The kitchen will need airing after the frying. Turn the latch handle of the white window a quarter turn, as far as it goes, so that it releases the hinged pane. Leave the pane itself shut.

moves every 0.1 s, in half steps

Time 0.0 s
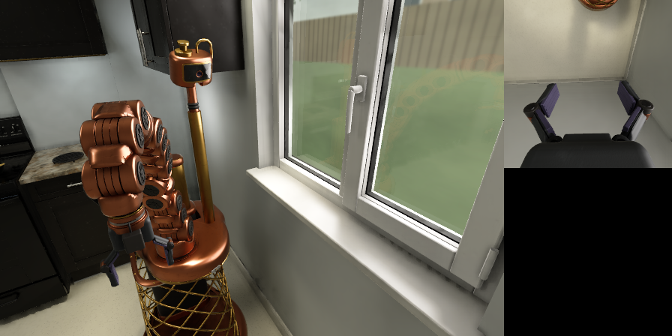C525 R438605353500600500588500547096e428546410

hold
R510494507498498496500
R524486520496492491500
R542474536493486484500
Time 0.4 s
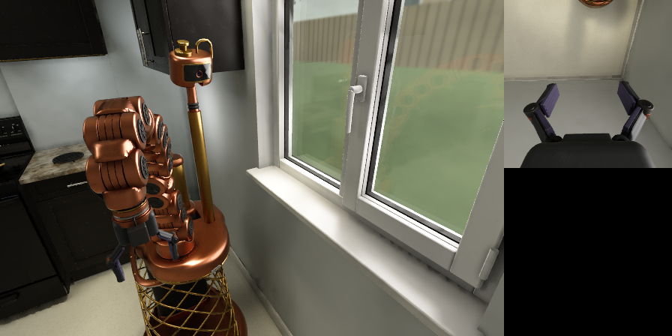C525 R442603356504600498586497550096e428545412

R557464549492482477500
R568456559490478474500
R571454560488478473500
R570458558489478472500
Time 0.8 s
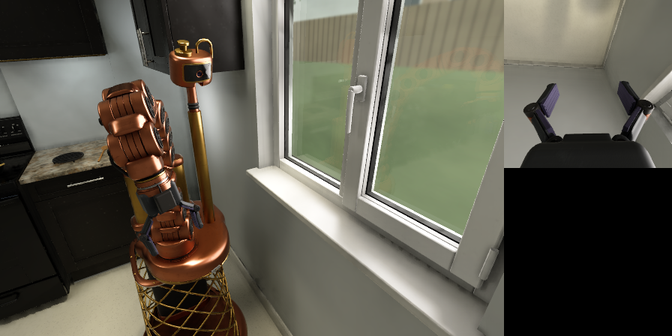C525 R456594368524597492576487563096e426539427

R571456560489478472500
R573458559489478472500
R573456559489478472500
R573456559489476472500
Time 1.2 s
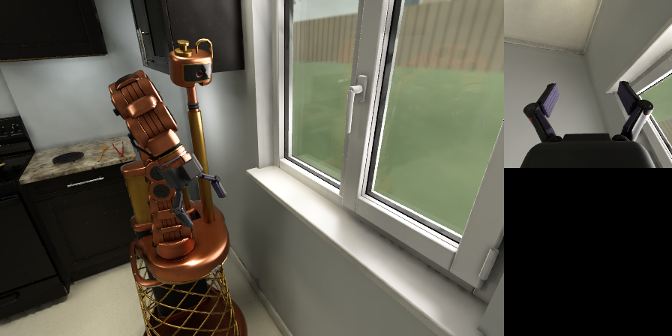C525 R472585381544589490561479576096e422536439

R572458557489476472500
R572458557489478470500
R575460558489478470460
R575460558489478470460e491502533
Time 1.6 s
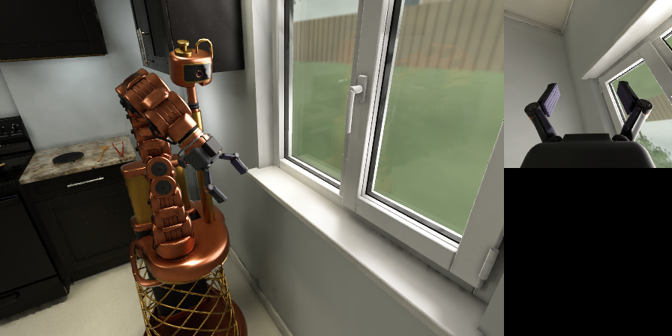C525 R488577393563577492542475587092e418536448

R575462558489478472460e493502527
R575460558488478473460e491504519
R577460558489476470465e490506511
R577462558489476470500
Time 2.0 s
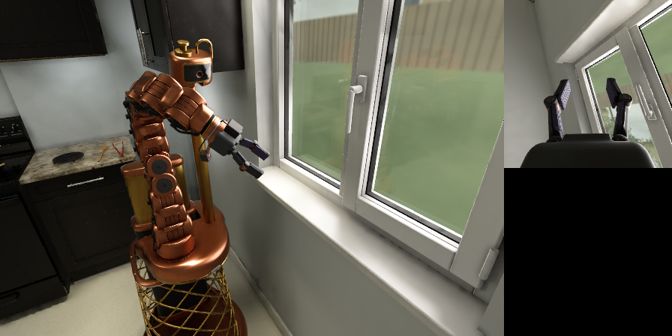C525 R504568405578563497522476595058e417537452

R578466555489478472500
R580468556489478472500
R580468556489478470500
R579468554489478470500
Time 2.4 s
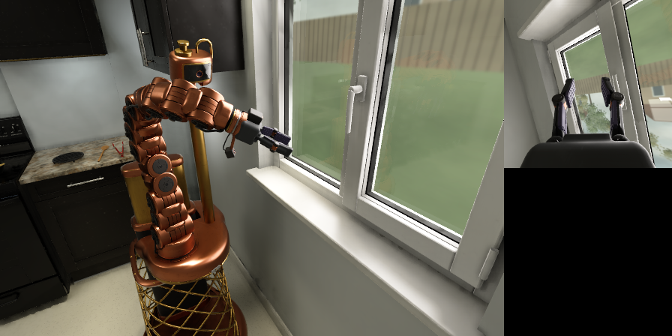C525 R521561418588546507502482598046e418538451

R581472553489478470500
R585478552489478470500
R588482548487478471500
R581488543488480473500
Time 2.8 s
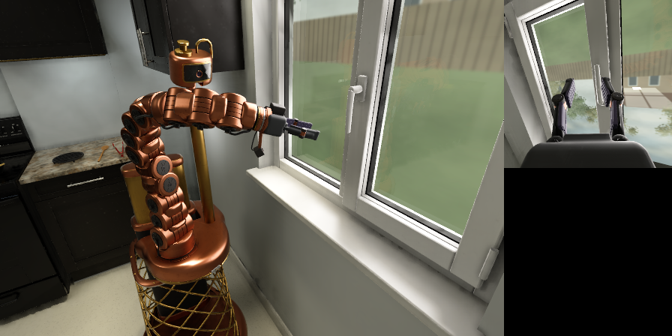C525 R539556428594529519482492598046e424541444

R572494538491484475500
R558498526494488481500
R545504517495490485500
R527504507498494490500
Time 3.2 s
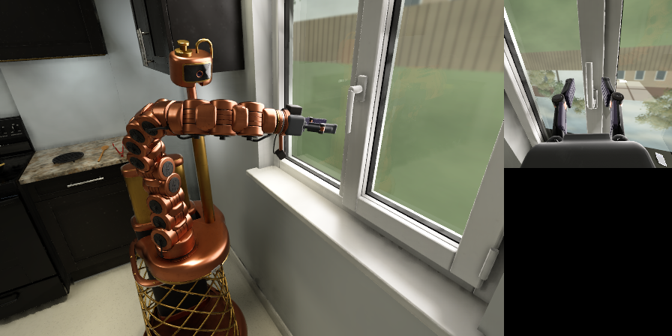C525 R550556434595518527473499596046e432545436

hold
R503500501499500498500
hold
hold
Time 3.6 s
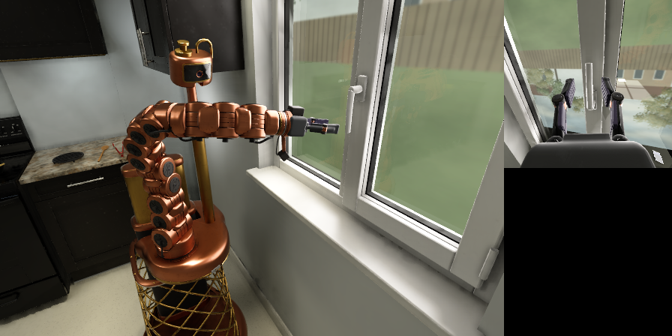C525 R551556434595517527473500596046e433546434

R515500504
R540502511
R560506517
R568508520
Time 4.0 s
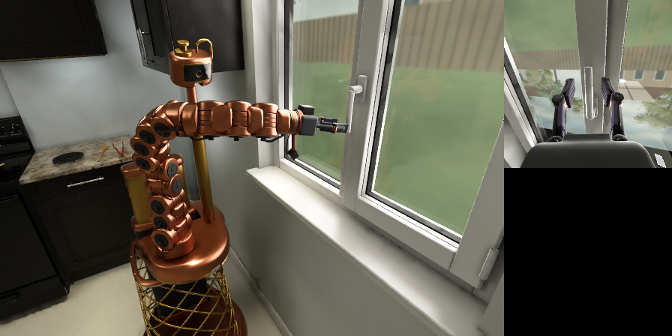C525 R560557437594518527472500596046e440547435

R562508516
R544506511
R520502506
R508502503
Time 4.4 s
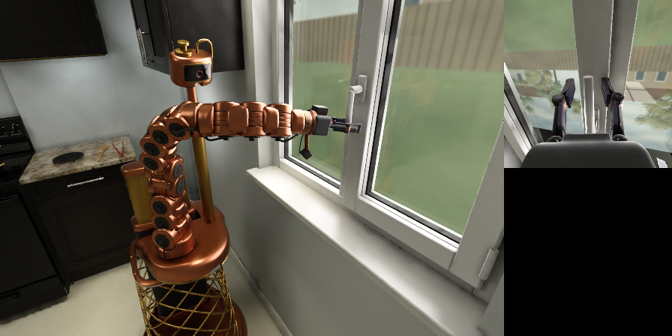C525 R568558439595518527472500596046e449548436

R502500499499500498500
R500500500499500498460
R500500500500500500460
R500500500500500500460
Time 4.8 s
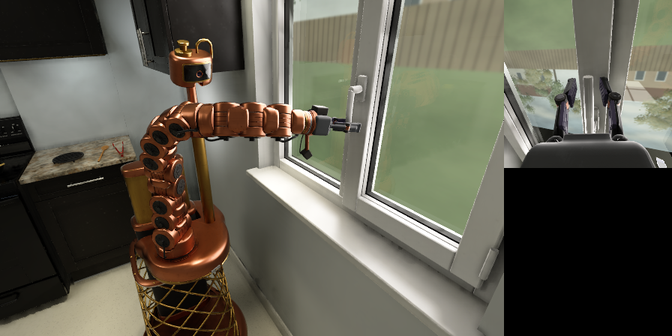C525 R568558439595517527472500596036e449548436

R501500497500500500460
R500500500
hold
hold
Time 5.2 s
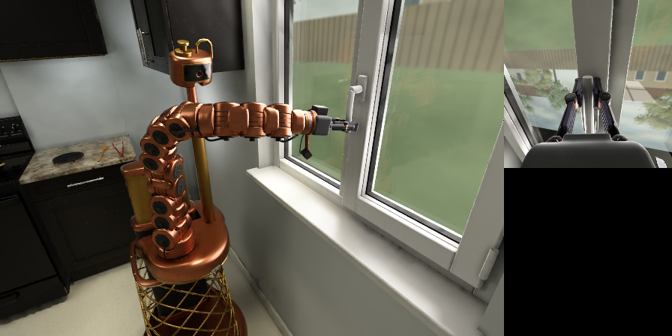C525 R568558439595517527472500596016e449548436

hold
hold
hold
R505500487489500494500
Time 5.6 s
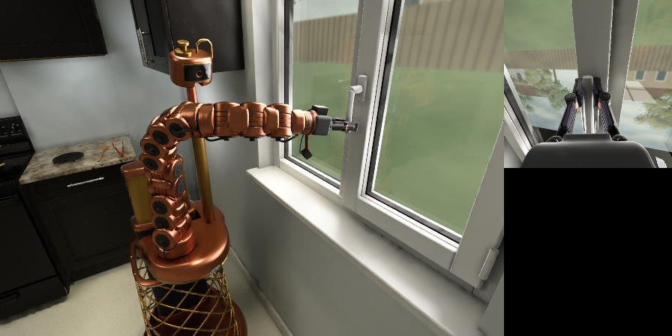C525 R568558439595517527472501596016e449548436

R512498477476500487500
R517496466465502481500e509512481
R522494457460504479500
R524490456460504479500
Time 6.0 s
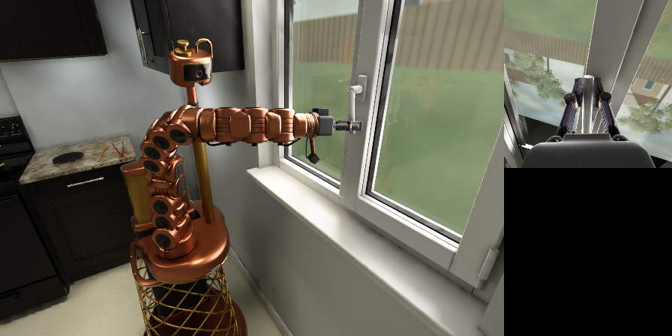C525 R570557435596512526472525593017e450550432

R524486456460504479500
R522482457461506476500
R522480457461506476500
R521476460461504476500
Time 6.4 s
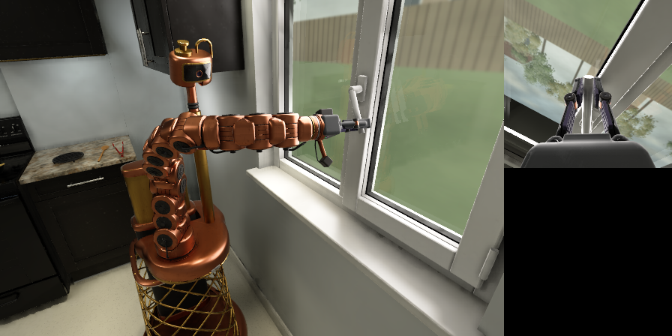C525 R573555429597505524477552583017e452554426

R519472460461504476500
R518470463461504476500
R517468464461504476500
R516464467461506476500
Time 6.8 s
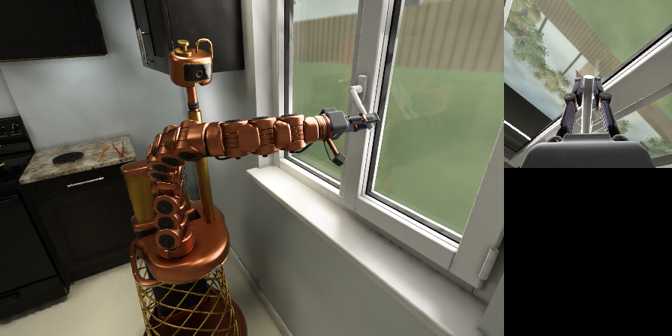C525 R576551424597498524485574566018e455558422

R515462469462506475500
R514458472462504473500
R513456475460502474500
R510454478460504474500
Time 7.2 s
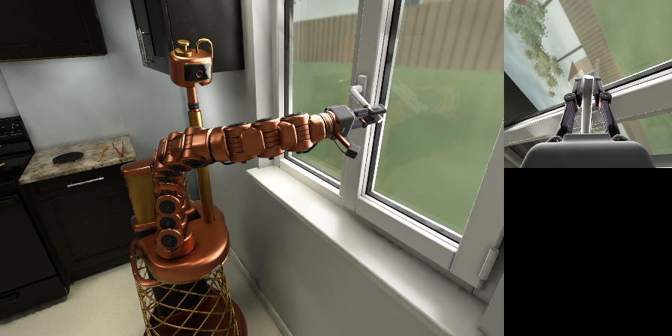C525 R578545421596490526497590544018e459562419

R509454481462504473500
R508452483462504475500
R505452487462502475500
R504448489462504473500
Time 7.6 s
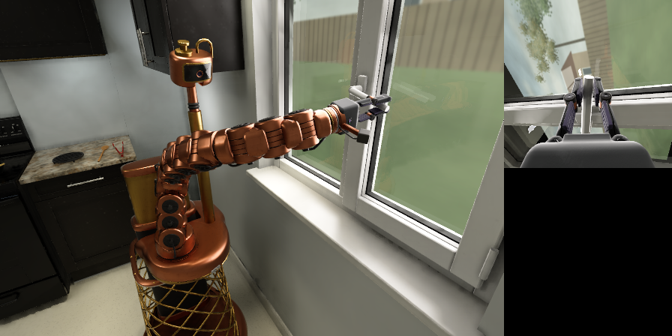C525 R579538418594484529510597520018e464564418

R501450493462502475500
R500452496468502477500
R499458498473502479500
R498468501
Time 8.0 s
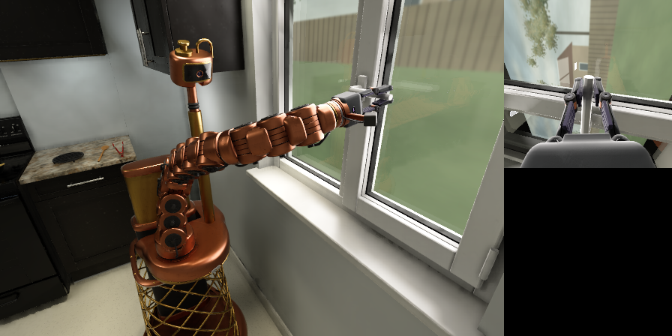C525 R579533418592480533521598501018e469566420

R498476501
R498480501495502494500
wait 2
R499490498509502500500
R501498497520502506528
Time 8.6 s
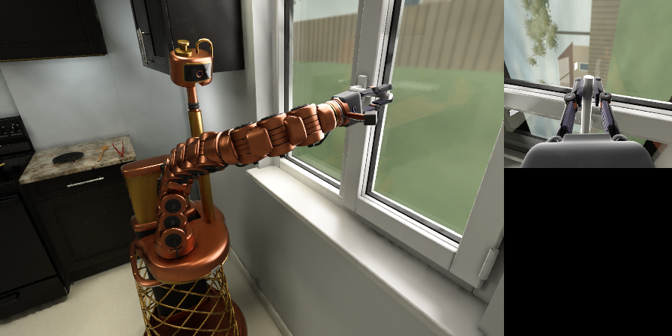C525 R579533418592479532521598503017e469566420

R502500499516502506500
hold
hold
hold
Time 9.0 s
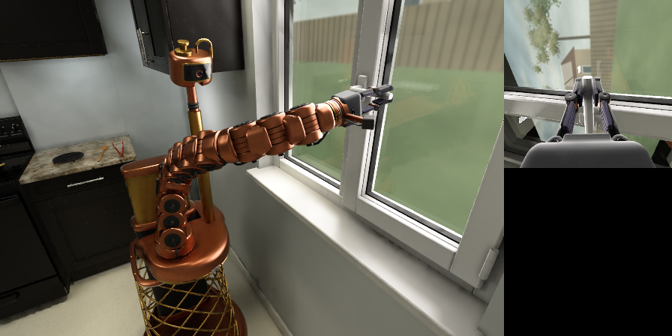C525 R579533418593479530518598510016e468565420

hold
hold
hold
hold
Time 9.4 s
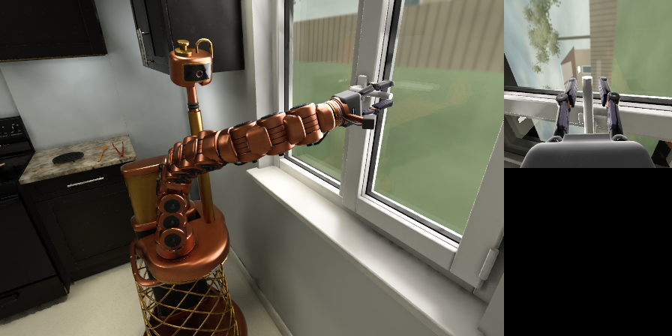C525 R579533418593479530519598510041e468565420

hold
R497500497
R475506489503502501500
R450512481505504502500
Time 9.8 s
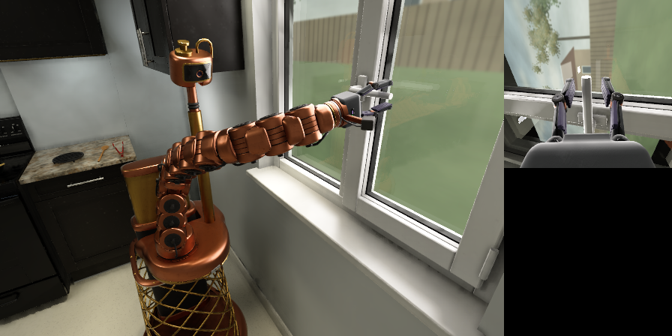C525 R578534417594480529518598510046e465565419

R428518476510506502500
R425534475511508504500
R424546473509508505500
R432552476509508505500
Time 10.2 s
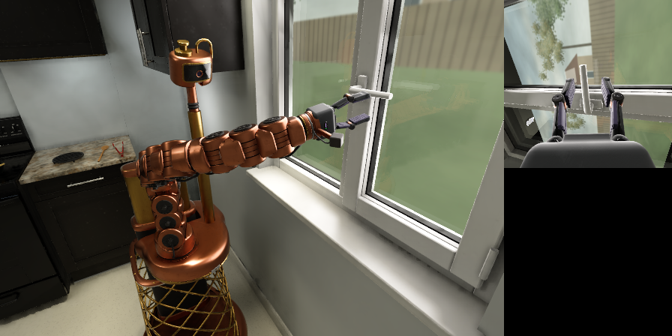C525 R562541412595479521518597516046e445568410

R450556481508506503500
R466554489506504504500
R483534492
hold
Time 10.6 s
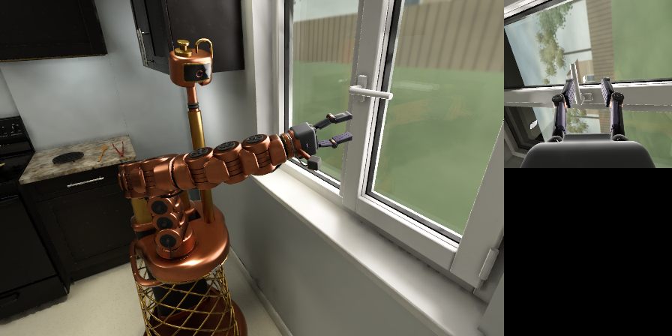C525 R554550410596479516518596520046e435576406

hold
hold
hold
hold
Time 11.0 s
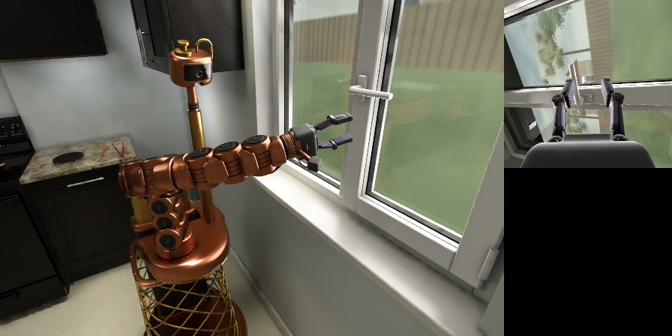C525 R554551409596480517517596520046e435576406

hold
hold
hold
hold
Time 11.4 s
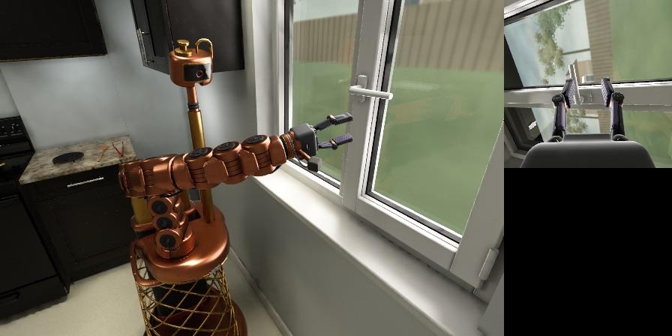C525 R554551409596480517517597520046e435575406

hold
hold
hold
hold
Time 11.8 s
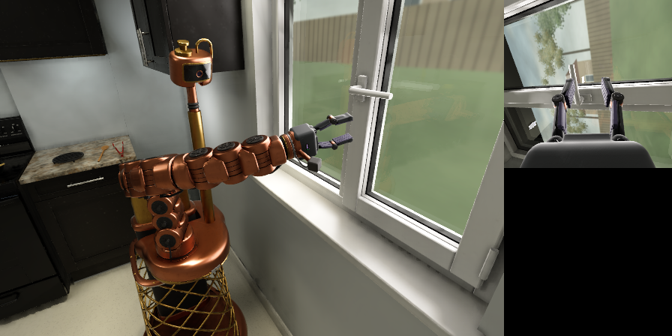C525 R554551409596480517517597520046e435575406

done
